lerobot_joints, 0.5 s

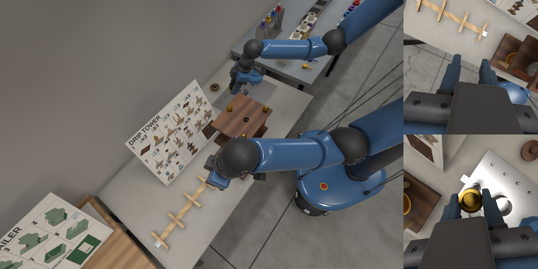R joints -13 29 72 1 -81 -2, 669 -79 177, 34 9 -94, 25 -97 -1, 37. L joints 23 47 75 13 -105 -33, 686 423 363, 33 -9 -94, -26 -97 0, 33. Torso joints 724. Base. Camera 611 629 988, 18 -47 -86, -98 -15 -12
{"right_j1.pos": -12.8, "right_j2.pos": 28.9, "right_j3.pos": 72.2, "right_j4.pos": 0.9, "right_j5.pos": -80.7, "right_j6.pos": -1.7, "right_grip.pos": 40, "left_j1.pos": 23.3, "left_j2.pos": 46.5, "left_j3.pos": 75.2, "left_j4.pos": 12.9, "left_j5.pos": -105.3, "left_j6.pos": -33.0, "left_grip.pos": 35, "t1.pos": 724.5, "forward.pos": 0.0, "left.pos": 0.0, "turn_left.pos": 0.0}

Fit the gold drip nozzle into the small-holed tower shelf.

{"right_j1.pos": -16.9, "right_j2.pos": 33.4, "right_j3.pos": 85.2, "right_j4.pos": -0.6, "right_j5.pos": -98.2, "right_j6.pos": 2.2, "right_grip.pos": 32, "left_j1.pos": 23.3, "left_j2.pos": 46.5, "left_j3.pos": 75.3, "left_j4.pos": 12.9, "left_j5.pos": -105.4, "left_j6.pos": -33.0, "left_grip.pos": 35, "t1.pos": 724.5, "forward.pos": 0.0, "left.pos": 0.0, "turn_left.pos": 0.0}
